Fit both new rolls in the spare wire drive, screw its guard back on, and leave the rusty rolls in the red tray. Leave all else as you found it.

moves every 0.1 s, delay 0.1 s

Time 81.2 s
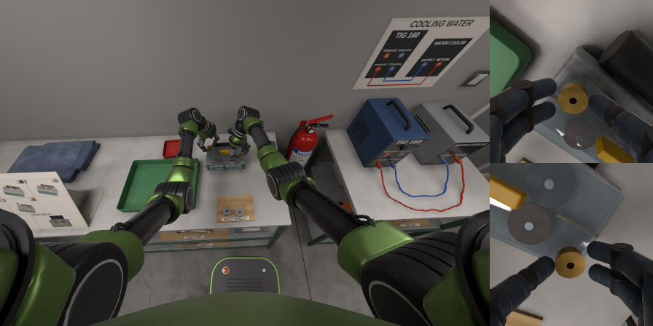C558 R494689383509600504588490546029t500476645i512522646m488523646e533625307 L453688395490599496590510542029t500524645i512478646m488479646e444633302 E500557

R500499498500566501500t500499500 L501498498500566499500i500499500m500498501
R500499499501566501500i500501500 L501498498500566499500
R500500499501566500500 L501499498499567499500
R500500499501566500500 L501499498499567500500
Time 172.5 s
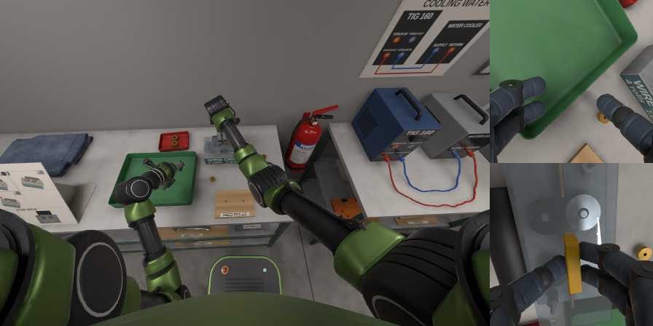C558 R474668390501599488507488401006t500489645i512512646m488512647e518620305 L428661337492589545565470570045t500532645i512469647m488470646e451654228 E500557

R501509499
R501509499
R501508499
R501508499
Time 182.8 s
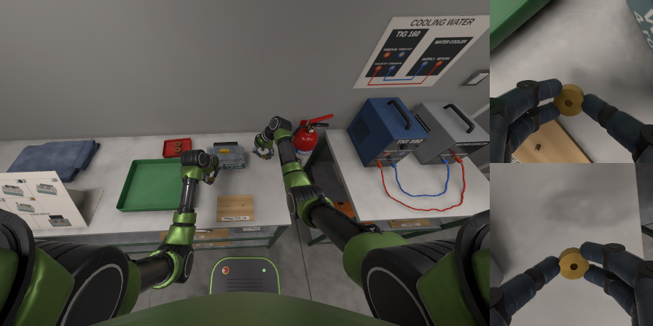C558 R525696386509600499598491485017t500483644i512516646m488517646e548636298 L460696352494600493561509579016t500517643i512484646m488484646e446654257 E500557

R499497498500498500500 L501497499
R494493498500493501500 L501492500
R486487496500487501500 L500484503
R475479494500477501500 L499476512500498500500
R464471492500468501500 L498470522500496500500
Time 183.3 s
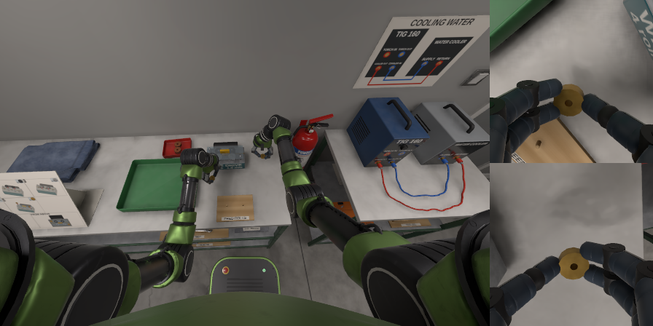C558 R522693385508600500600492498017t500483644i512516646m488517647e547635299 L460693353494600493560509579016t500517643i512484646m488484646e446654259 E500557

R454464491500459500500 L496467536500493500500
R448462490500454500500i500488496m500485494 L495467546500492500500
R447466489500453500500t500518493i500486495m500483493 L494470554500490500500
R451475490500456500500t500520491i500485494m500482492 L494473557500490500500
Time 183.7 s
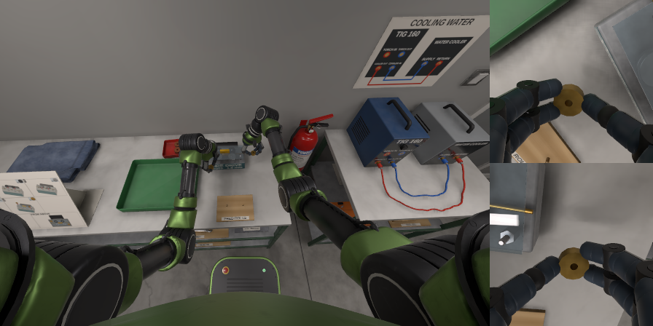C558 R506682383507600504589492544017t500483644i512516646m488517646e539629304 L458683367495600492553509584016t500517643i512484646m488484646e447650273 E500557

R464490492500468500500t500521491i500484494m500481492 L495478559500490500500
R479502494500481500500t500515494i500489495m500486494 L495483559501490500500
R491506496t500514495i500489496m500487495 L496493554501491500500
R497504497500497500500 L497502545501492500500
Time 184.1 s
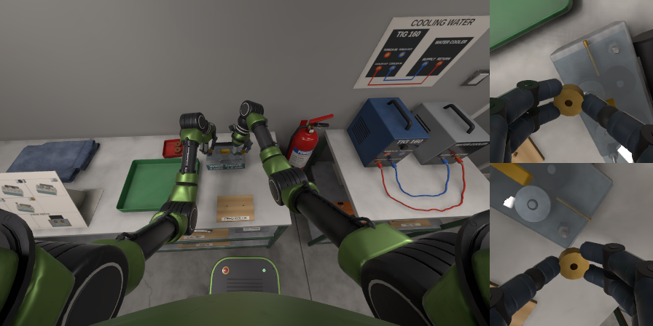C558 R497681381506600506573491568017t500483644i512516646m488517646e534625307 L457677386496600491544509589016t500517643i512484646m488484646e447641291 E500557

R500501498m500486495 L498510529
L499513515501497500500
L499510505t500475488
hold
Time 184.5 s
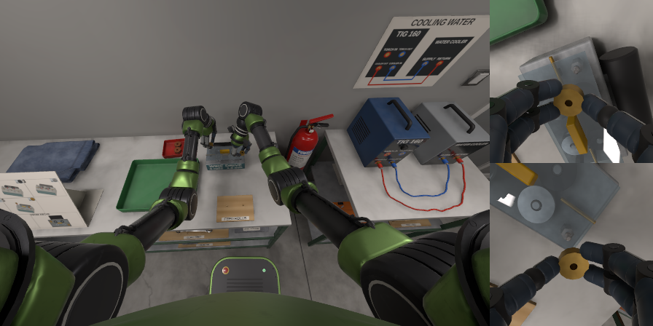C558 R496681380506600506572491568017t500482645i512516646m488517646e533625306 L456681394497600491539509591016t500517643i512484646m488484646e447637297 E500557

L500502499
R501499499
hold
hold
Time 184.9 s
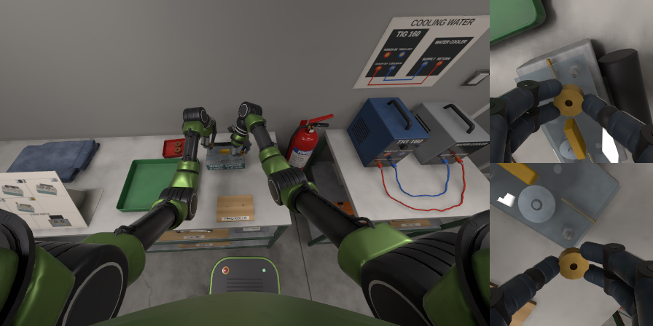C558 R496681381506600506572491568017t500482645i512516646m488517646e533625307 L456682394497600492539509592016t500517643i512484646m488484646e447637297 E500557

hold
L501498498
hold
L501498498
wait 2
R497502503 L495501501500499500500
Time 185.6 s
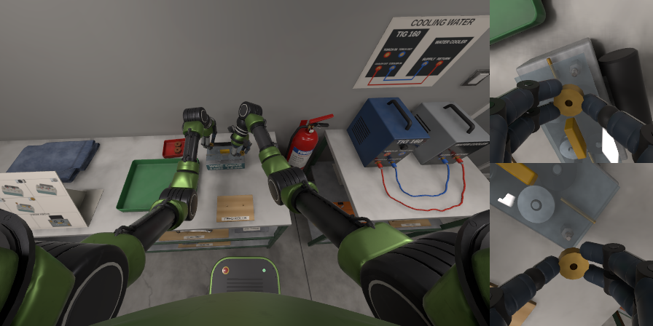C558 R496681381506600506573491568017t500482645i512516646m488517646e533625307 L456682394497600492539509592016t500517643i512484646m488484646e447637296 E500557

R493504507500499500500 L490503503500498500500
R492506507 L490506503
R495507504t500516494 L493507502
R498508501t500514494i500490496 L497508500
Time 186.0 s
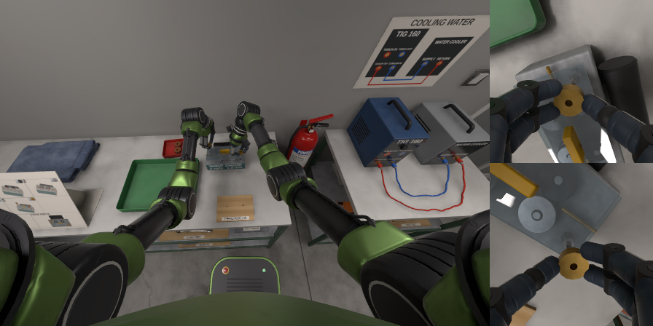C558 R494684383506600506572491569017t500482645i512516646m488517646e532621309 L453683395497600492538509592016t500517643i512484646m488484646e446637297 E500557

R500507499500500500500 L500507499
R501507498 L501506499
R501506498 L501506499
R501506498t500515494i500488496m500485494 L501507499
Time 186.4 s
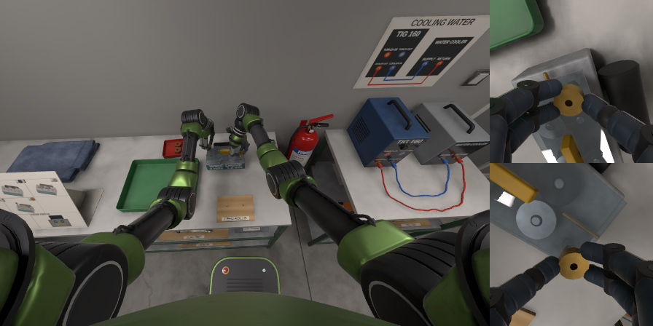C558 R494686383506600506572491569017t500482644i512516646m488517646e531621310 L453686395497600492538509592016t500517643i512484646m488484646e446637297 E500557

R500506499 L501507498
R500504499
hold
Rt500518493i500488495m500484494
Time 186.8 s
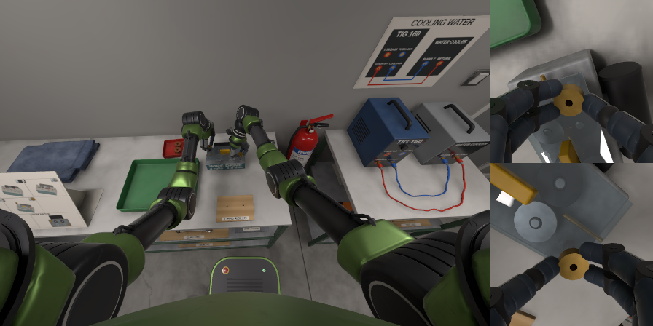C558 R494688383506600506572491569017t500482644i512516646m488517646e531620310 L453688395497600492538509592016t500517644i512484646m488485646e446637297 E500557

Rt500520491i500486494m500482492 L501499498
Rt500522490i500484493m500480492 Lt500476488m500521490
Rt500523489i500483493m500479491
R501499499500510500500t500524489 L501499498500510500500
R501500499500529500500 L501499498500528500500
R501500500500546500500 L501499497500545500500
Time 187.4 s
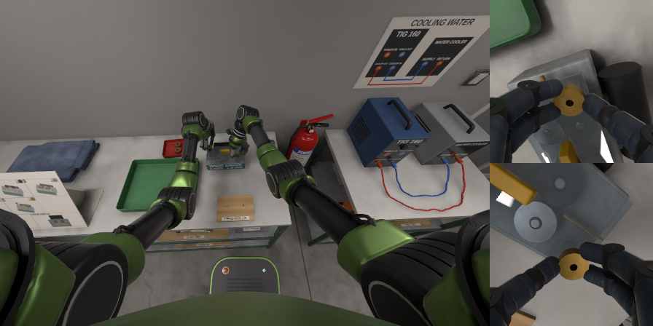C558 R494688383507600505575491565016t500483644i512515646m488517646e532622309 L453688396496600492542509590016t500518644i512484646m488485646e446637298 E500557

R501500500501556500500 L502499497500555500500
R501500500501560500500 L501499497500559500500
R502500500501561500500 L501499497500561499500t500474487m500521490
R502500500501561501500 L501499497500562499500
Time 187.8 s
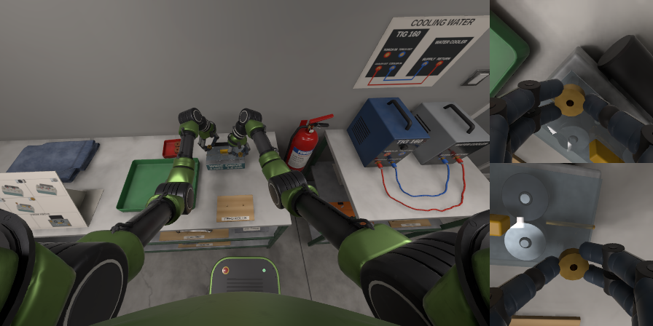C558 R494688383510600501599490510016t500483644i512515646m488517646e534630302 L453688395492600496585510551016t500518644i512485646m488485645e444633303 E500557

R502500500501561501500 L501499497500562499500
R502500499501561501500 L500499497500561499500
R502500499501561500500 L500499497499561500500
R502500499501551500500 L500499497499551500500
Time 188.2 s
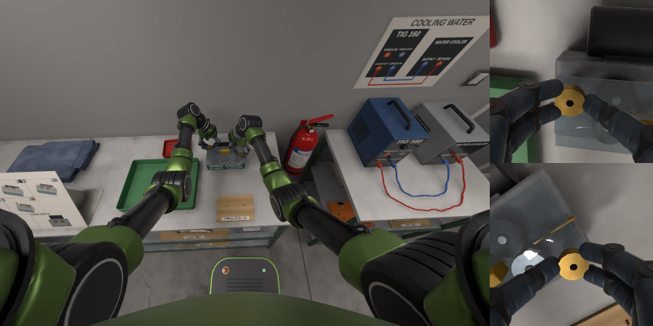C558 R494688384507600495583491446016t500483644i512515646m488516646e535636295 L453688395491600502598509485016t500518644i512485646m488485645e443625311 E500557

R502500499501533500500 L501499497499532500500
L501499498499515499500
Li500523489m500522490
Rt500518492i500487495m500484493 L501499498
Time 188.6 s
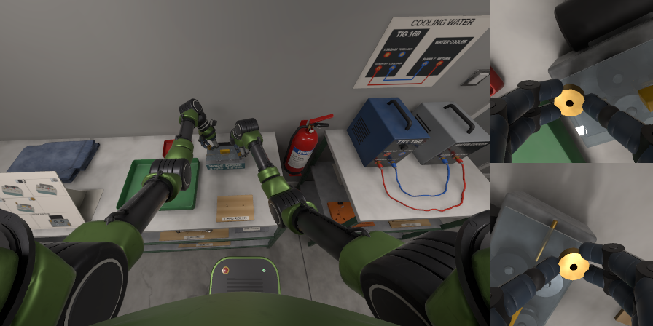C558 R494688384505600493558491419016t500483644i512515646m488516646e534637293 L453688395493600504586509451016t500518644i512484646m488485645e444620315 E500557

Rt500516494i500489496m500485494
Rt500512496i500492497m500489496 Lt500480491i500518492m500517493
R501500498t500504499i500497499m500496499 Lt500493498i500506498m500506498
R501499498500499500500t500499500i500501500m500501500 L500498499500499501500t500501500i500499500m500499500
R501499498500497500500t500498500i500502500m500502500 L500497499500497501500t500502500i500498500m500498500
R500498498500491500500t500498500i500503500m500503500 L501497499500491500500t500503500i500498500m500497500
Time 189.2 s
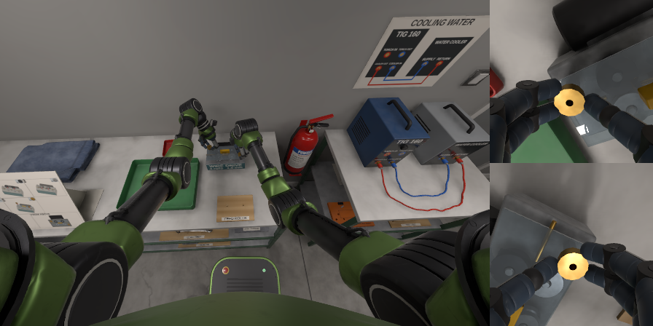C558 R494688384505600493559491419021t500480645i512517646m488518646e534637293 L453688395492600504587509451020t500520644i512482646m488483646e444620315 E500557

R500498498499474500500t500498500i500503500m500503500 L501496499501473500500i500498500
R500497498499454500500t500498499 L500496500501454500500
R500497498500439500500 L500497499500439500500t500499500i500498500m500499500
R500497498500432501500 L500497499500432500500t500500501i500497500m500497500
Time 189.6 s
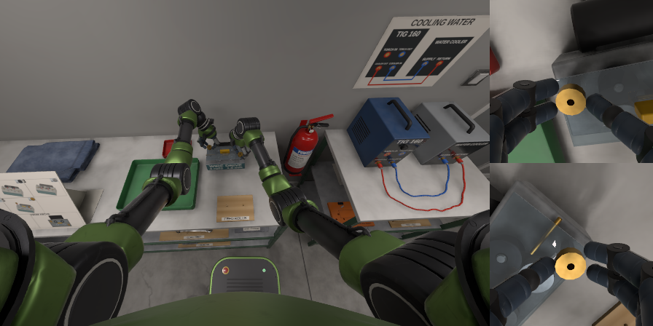C558 R495688383509599495586490450026t500477644i512520646m488521646e535635296 L453687395491600501599509490024t500522644i512480646m488481646e443626310 E500557

R500498498500430501500 L501498499500430500500i500498500
R500498499500430502500t500501500 L501499499501430500500
R500499499500429502500 L501499499501430500500t500499499
R500499499499429502500 L501499499501432499500
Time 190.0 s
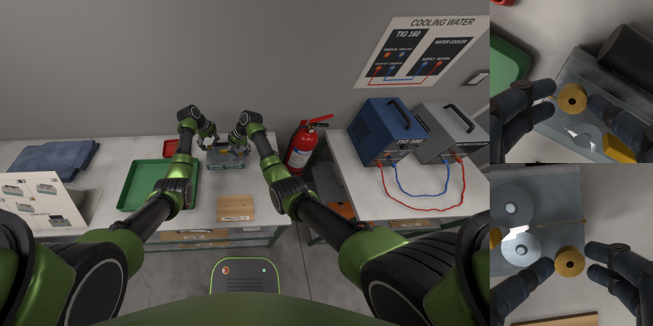C558 R495688383510600503596490526026t500477644i512520646m488521646e534628304 L453687395492599493576510564027t500522645i512478646m488478646e444634301 E500557

R500499498499429501500 L501499500502442499500
R500499498499430500500 L501500500502455500500
R500499497499430500500 L501500499501472500500
R501499497499434500500
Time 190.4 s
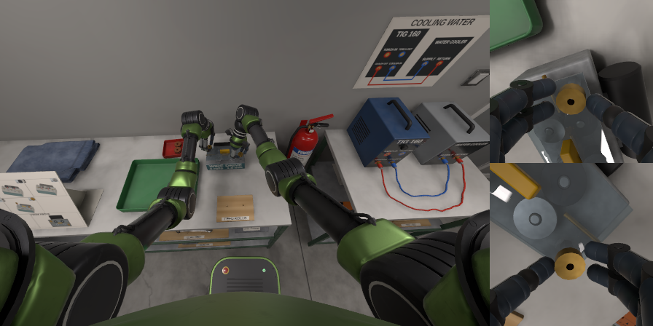C558 R494688384505600508549490587026t500477644i512520646m488521646e529615314 L453687395498600491531509595026t500522644i512478646m488478646e446637297 E500557

R501498496499452501500t500501500 L501500498t500501500
R501498496499473501500 L501500499
hold
Li500499500
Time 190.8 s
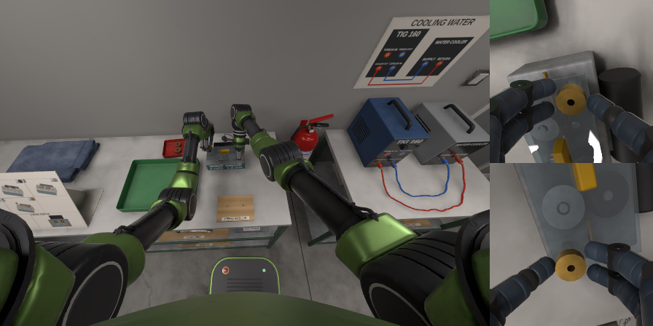C558 R494688383500600508509492599026t500477644i512520646m488521646e526606318 L453687395498600491526509596027t500523644i512478646m488478646e447637296 E500557

Rt500501500 Lt500501501m500499500
Lt500502501
R502498497t500503501i500498501m500496500 Lt500497501i500504501m500504501
R502497496501500499500t500502500i500498500m500497499 Lm500504501
Rt500512496i500490497m500490497 L501500498501500501500t500496500i500504500m500504500
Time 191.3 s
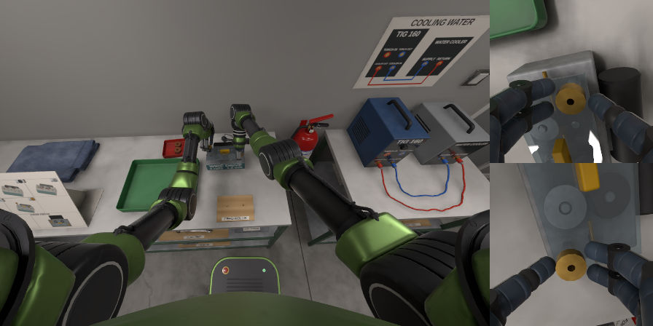C558 R494688383500600508508492599024t500478645i512519646m488519646e525606318 L453687395498600491527509596026t500522645i512479647m488479647e447637297 E500557

Rt500523489i500482493m500482493 Lt500496499i500503499m500503499
R502498498501512500500t500524488i500482492m500481492 L501500498500512501500t500490496i500507497m500507497
R501498498501534500500t500521490i500485493m500484493 L501499498500534500500t500487495i500509497m500509497
R501498499501554501500t500522491i500483494m500482493 L501499498499554500500t500486495i500509497m500509497
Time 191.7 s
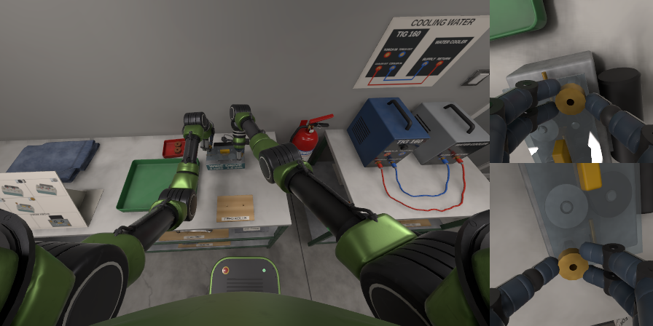C558 R494688383502600509514491599016t500482643i512515645m488516645e527611315 L453688395497600492532509594019t500519645i512483646m488483646e446637297 E500557

R501497499500566501500i500484494 L501499497500566500500t500483493i500511496m500511496
R502497499500571501500t500522490 L501499497500571500500
R502498498500573501500 L501499497500573499500t500484494i500509497m500509497
R501498498500573501500t500520492i500487495m500484494 L501498497500573499500t500485494
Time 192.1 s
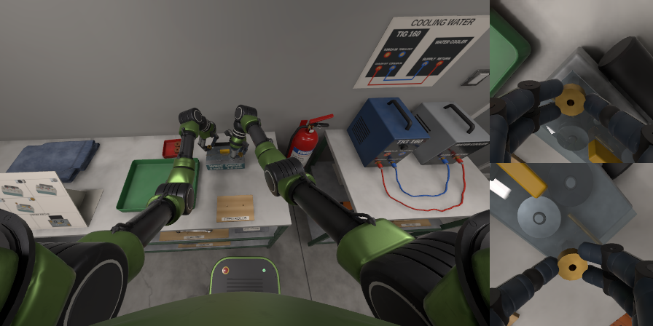C558 R494688383508599506575490565016t500481644i512514645m488515645e532623308 L453688395491599496586510550017t500519644i512484645m488484645e444633302 E500557

R502498498500573501500t500519492m500485494 L500498497499573499500
R502498498501573502500t500518492i500488495m500486494 L500498497499573499500
R502498498501573501500t500517493m500487495 L500498497499573499500
R502498498501573501500i500489495 L500498497499572499500
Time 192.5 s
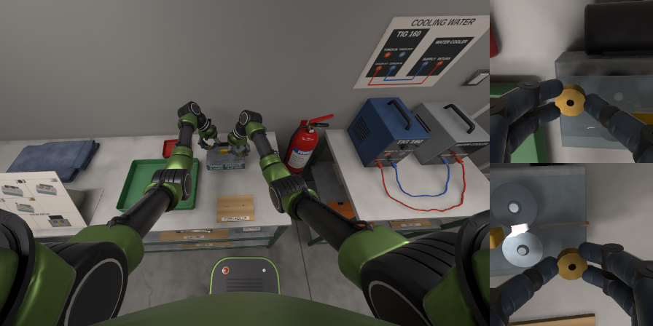C558 R494688383510599499599490490017t500481644i512514645m488515645e535633298 L453688395490599503595510471017t500519644i512484645m488484645e444623312 E500557

R501498498501573501500i500490496 L499498497499572500500
R501498499502561501500 L500498497499560500500
R500498499502539501500 L500498497499539500500
L500498497499519500500
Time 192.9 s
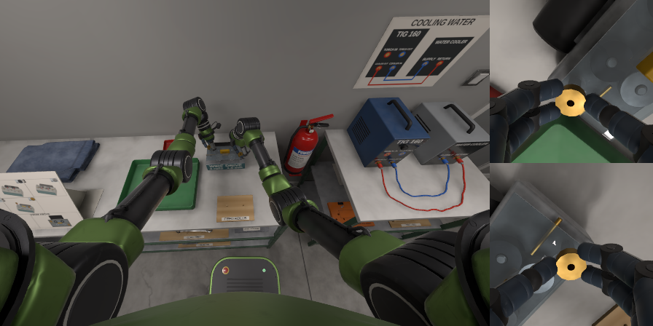C558 R495688383506600493565491425017t500480644i512514645m488515645e534637293 L453688395495600508551510414017t500519644i512485645m488484645e446612320 E500557

R500498498
hold
hold
Rt500513495i500493497m500491496 L501498498500500500500t500489496i500507497m500507497
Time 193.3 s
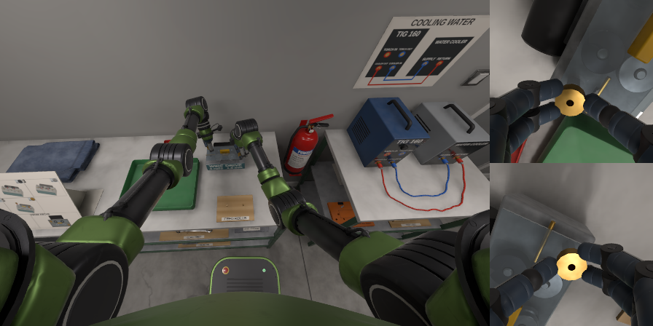C558 R495688383505600493558491419017t500481644i512514645m488515645e534637292 L453688395496600508542509409017t500518644i512484646m488484646e446611321 E500557

R500498498500499500500t500505499i500497499m500497499 L501498498500499500500t500496499i500502499m500502499
R500498498500497500500t500499500i500501500m500501500 L501498498500497500500t500501500i500499500m500499500
R500497498500492500500t500498500i500502500m500502500 L501497498500491500500t500502500i500498500m500498500
R500497498500474500500t500498500i500503500m500503500 L501497498501473500500t500503500i500497500m500497500
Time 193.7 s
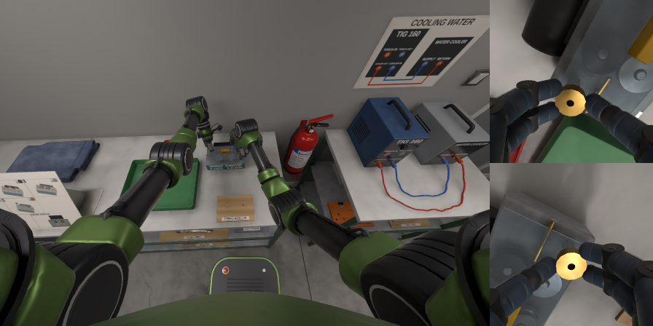C558 R494688383506600494560491421021t500478644i512516646m488517646e534637292 L453688395496600508545509411021t500521644i512483646m488482646e446610321 E500557

R500497498500454500500m500502500 L501497498501454500500
R501498498499439500500 L500498498501439500500
R500498498499432500500 L501498498500433499500
R500498499500430501500t500500499 L501498498500430499500i500497500m500498500
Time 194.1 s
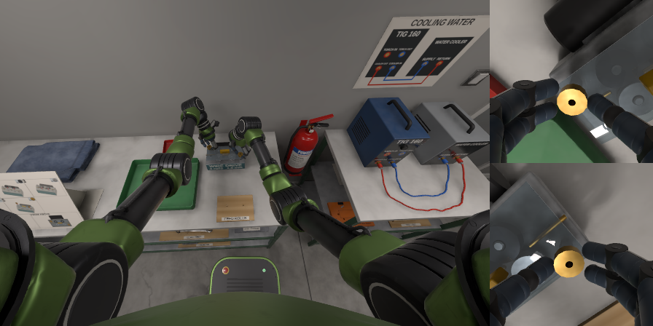C558 R495688383510599497594490467025t500477645i512518646m488519646e535634297 L453687395491599505586510450025t500523644i512481646m488480646e444620315 E500557

R500498499500429501500 L501498498500430499500
R500499498500429501500 L501498498501429499500
R500498498499430501500 L501499498501429499500i500499501m500499501
R501499498499430501500 L501500499501429499500
